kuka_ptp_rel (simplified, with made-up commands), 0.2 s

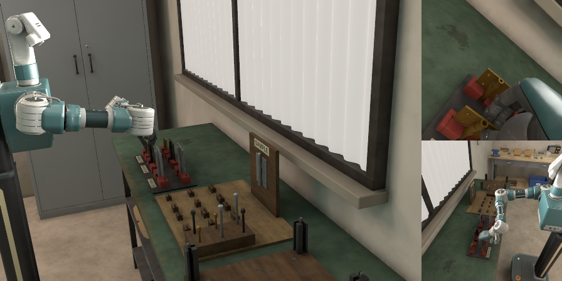R joints 79 0 -95 100 39 -92 98, 464 196 851, 4 2 -100, 100 6 4, 0, tips 14 39 125, 24 55 125, 6 54 126, -10 43 56, -22 42 51. Torso joints 631. Base. Camera 187 -1646 1490, 28 90 -33, 95 -31 -6

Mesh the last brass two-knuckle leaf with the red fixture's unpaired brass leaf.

PTP_REL {A1 -0.03, A2 0.04, A3 -0.03, A4 0.09, A5 -0.03, A6 -0.02, A7 0.05}
GRIP(3.4)
SET_thumb({thumb_x 0.0, thumb_y -2.2, thumb_z 0.3})
SET_index({index_x 0.2, index_y 1.8, index_z 0.3})
SET_middle({middle_x 0.1, middle_y 2.1, middle_z 0.3})
